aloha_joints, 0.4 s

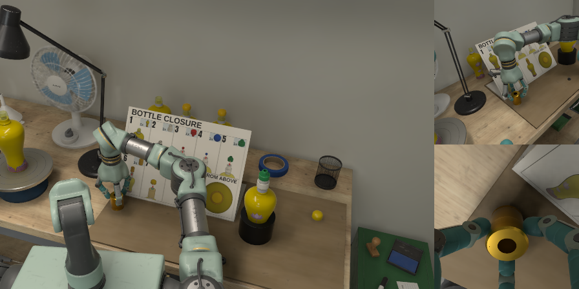R joints 95 -5 -88 63 -125 115 -55, 535 94 56, 0 0 -100, -9 -100 0, 38, tips 0 -27 147, 24 14 147, -23 14 147. L joints 25 58 58 127 -90 106 -100, 294 352 354, 65 -75 -8, -70 -64 32, 142, tips 0 82 147, 71 -41 147, -71 -41 147. Torso joints 319. Base. Camera -450 -228 1016, 81 1 -59, 5 -100 6
[0.432, 1.020, 1.017, 2.214, -1.578, 1.844, -1.737, 1.00, 0.000, 0.082, 0.147, 0.071, -0.041, 0.147, -0.071, -0.041, 0.147, 1.656, -0.088, -1.534, 1.097, -2.175, 2.004, -0.960, 0.27, 0.000, -0.027, 0.147, 0.024, 0.014, 0.147, -0.023, 0.014, 0.147, 0.319, 0.000, 0.000, 0.000]

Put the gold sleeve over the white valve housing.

[0.432, 1.019, 1.018, 2.215, -1.578, 1.845, -1.737, 1.00, 0.000, 0.082, 0.147, 0.071, -0.041, 0.147, -0.071, -0.041, 0.147, 1.690, -0.063, -1.499, 1.125, -2.193, 2.070, -0.988, 0.15, 0.000, -0.018, 0.143, 0.012, 0.007, 0.141, -0.011, 0.007, 0.141, 0.319, 0.000, 0.000, 0.000]
